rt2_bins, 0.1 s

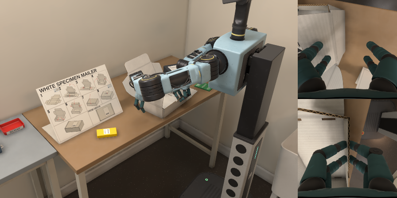R 335 -14 57, 0 -1 -100, -100 2 0, 0, tips 19 -6 127, 19 6 128, -19 7 128, -19 -6 127. L 421 222 108, 8 -42 -91, 1 91 -42, 89, tips 18 47 131, 19 -57 128, -19 -47 131, -19 47 131. Base. Camera -428 1284 991, 52 -67 -53, -78 -62 1

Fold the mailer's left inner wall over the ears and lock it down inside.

0 128 128 128 128 128 128 255 128 128 128 128 128 128 128 128 128 128 128 128 128 124 129 127 127 129 156 128 121 127 128 139 126 128 138 126 128 118 126 128 128 128
